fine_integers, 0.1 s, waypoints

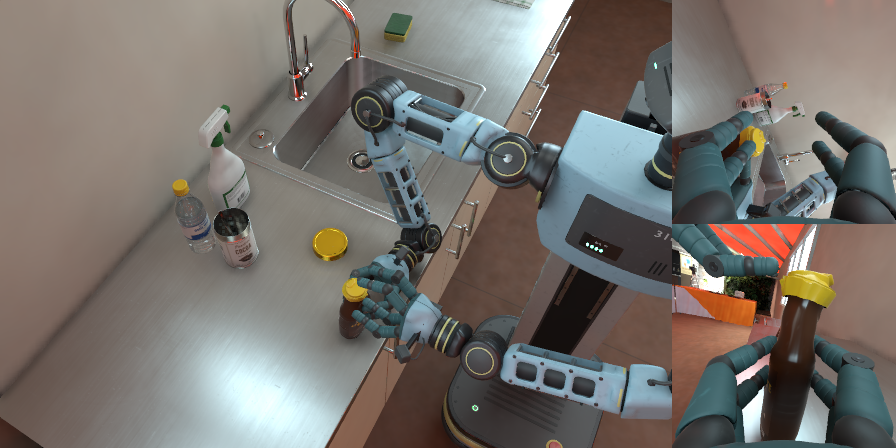R 345 -397 90, 99 -15 7, -17 -96 23, 26, tips 19 -13 129, 19 30 133, -19 25 132, -19 -18 130. L 376 -363 220, -6 -100 -3, -28 -1 96, 64, tips 19 40 131, 19 -40 131, -19 -40 131, -19 41 131. Camera 824 -126 1138, -49 -32 -81, -49 87 -4
34512,-39697,9004,19631,808,20727,2648,1937,-1273,12852,1857,2995,13315,-1857,2529,13179,-1857,-1818,13002,37556,-36345,21995,15823,-2733,1765,6441,1881,4039,13129,1857,-4022,13115,-1857,-4024,13122,-1857,4062,13140

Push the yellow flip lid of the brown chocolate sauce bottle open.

34471,-39814,8002,19826,826,20613,1145,1836,-241,12363,1857,-889,11723,-1857,-654,11864,-1857,591,11891,38096,-35712,21831,15624,-3657,2735,6542,1880,4073,13128,1857,-4096,13112,-1857,-4131,13116,-1857,4137,13135
